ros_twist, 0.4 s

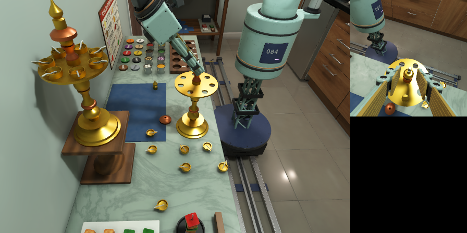R 529 -475 324, -12 58 -81, 98 21 0, 46. Camera 1197 -564 726, -71 2 -70, 3 100 1

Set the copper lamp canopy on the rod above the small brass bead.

twist: {linear: {x: -0.006, y: -0.148, z: -0.050}, angular: {x: -0.11, y: -0.03, z: -0.09}}
gripper: {position: 0.078}
